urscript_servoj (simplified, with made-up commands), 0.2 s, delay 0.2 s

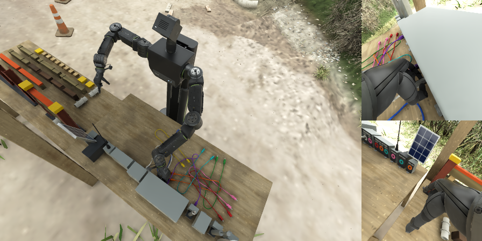R joints 99 103 -109 128 81 -44 26, 390 -348 173, -2 26 -97, 100 9 0, 60, tips 13 -10 103, 13 89 104, 5 37 63, -8 34 56, -18 32 50. L joints 78 37 -104 56 59 -67 131, 651 374 37, 30 -15 -94, -1 -99 16, 3, tips 12 -28 89, 15 -50 92, 5 -38 52, -9 -36 47, -18 -35 43. Torso joints 752. Base. Camera 849 537 1182, -48 -23 -85, -56 83 9
right: servoj([1.7353, 1.8056, -1.9023, 2.2417, 1.4119, -0.7694, 0.4550])
right: rq_move(64)
right: set_thumb([0.013, -0.010, 0.103])
right: set_index([0.013, 0.089, 0.104])
right: set_middle([0.005, 0.037, 0.063])
right: set_ring([-0.008, 0.034, 0.056])
right: set_little([-0.018, 0.032, 0.050])
left: servoj([1.3562, 0.6384, -1.8225, 0.9842, 1.0248, -1.1624, 2.2845])
left: rq_move(245)
left: set_thumb([0.012, -0.028, 0.089])
left: set_index([0.015, -0.050, 0.092])
left: set_middle([0.005, -0.038, 0.052])
left: set_ring([-0.009, -0.036, 0.047])
left: set_little([-0.018, -0.035, 0.043])
set_torso([0.752])
set_base([0.000, 0.000, 0.0000])

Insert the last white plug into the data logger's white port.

right: servoj([1.6787, 1.5927, -1.9349, 2.2896, 1.3238, -0.6910, 0.5554])
right: rq_move(152)
right: set_thumb([0.013, 0.009, 0.092])
right: set_index([0.013, 0.068, 0.092])
right: set_ring([-0.009, 0.033, 0.055])
right: set_little([-0.017, 0.032, 0.050])
left: servoj([1.3592, 0.6692, -1.8227, 1.0382, 1.0099, -1.1668, 2.3007])
left: rq_move(255)
left: set_thumb([0.017, -0.049, 0.076])
left: set_index([0.020, -0.028, 0.075])
set_base([0.000, 0.000, -0.0009])
